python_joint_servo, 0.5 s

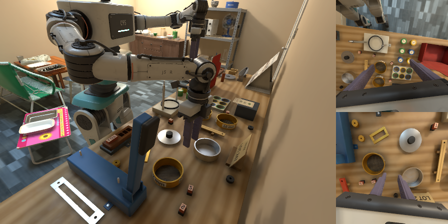R joints 79 41 -83 74 82 -87 58, 556 -287 129, 0 0 -100, 43 90 0, 42. L joints 94 46 -76 101 96 -105 56, 458 225 294, 0 0 -100, 0 100 0, 128. Torso joints 409. Base. Camera 590 -757 524, -22 82 -52, 96 29 5
right.servo_j([1.375, 0.718, -1.456, 1.285, 1.435, -1.514, 1.004])
right.gripper.move(0.042)
left.servo_j([1.632, 0.806, -1.334, 1.757, 1.667, -1.840, 0.969])
left.gripper.move(0.128)
torso.move(0.409)
base.move(0.000, 0.000, 0.000)

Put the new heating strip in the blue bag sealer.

right.servo_j([1.377, 0.714, -1.456, 1.282, 1.435, -1.516, 1.005])
left.servo_j([1.634, 0.807, -1.331, 1.759, 1.670, -1.842, 0.971])
base.move(0.000, 0.000, 0.230)
